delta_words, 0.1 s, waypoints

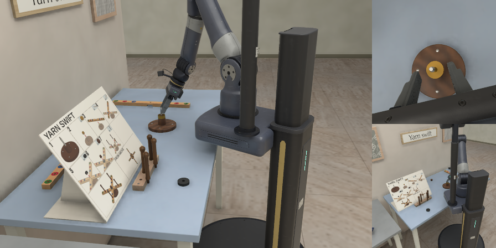R -125 577 1545, -50 86 -5, -10 0 100, 48. Base. Camera 670, -1 39 92, 100 4 0

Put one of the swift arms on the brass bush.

R left 2 up 17 near 3 cw 1 open 3 B500500500
